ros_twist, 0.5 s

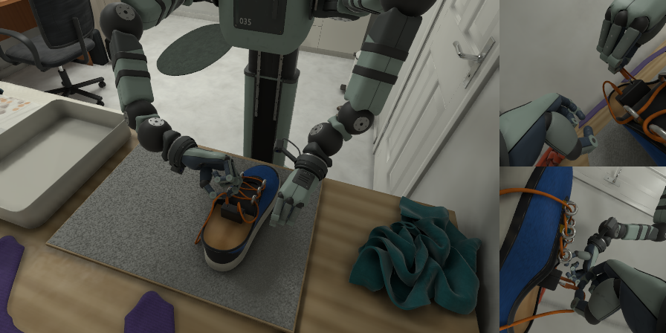R 619 94 150, 70 60 -40, -53 80 28, 0, tips 14 31 90, 17 43 92, 5 37 58, -8 34 52. L 623 188 115, 52 -21 -83, -84 7 -54, 7, tips 15 -25 91, 15 -53 92, 6 -36 62, -8 -34 55. Base. Camera 939 224 582, -68 -19 -71, -30 95 3

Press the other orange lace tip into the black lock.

right_twist: {linear: {x: -0.002, y: 0.000, z: -0.016}, angular: {x: 0.00, y: 0.00, z: 0.00}}
right_gripper: {position: 0.001}
right_thumb: {thumb_x: 0.001, thumb_y: 0.005, thumb_z: -0.001}
right_index: {index_x: 0.002, index_y: -0.006, index_z: -0.003}
right_middle: {middle_x: 0.000, middle_y: 0.000, middle_z: 0.000}
right_ring: {ring_x: 0.000, ring_y: 0.000, ring_z: 0.002}
left_twist: {linear: {x: 0.000, y: 0.000, z: 0.000}, angular: {x: 0.00, y: 0.00, z: 0.00}}
left_gripper: {position: 0.007}
left_thumb: {thumb_x: 0.000, thumb_y: 0.000, thumb_z: 0.000}
left_index: {index_x: 0.000, index_y: 0.000, index_z: 0.000}
left_middle: {middle_x: 0.000, middle_y: 0.000, middle_z: 0.000}
left_ring: {ring_x: 0.000, ring_y: 0.000, ring_z: 0.000}
cmd_vel: {linear: {x: 0.000, y: 0.000}, angular: {z: 0.000}}
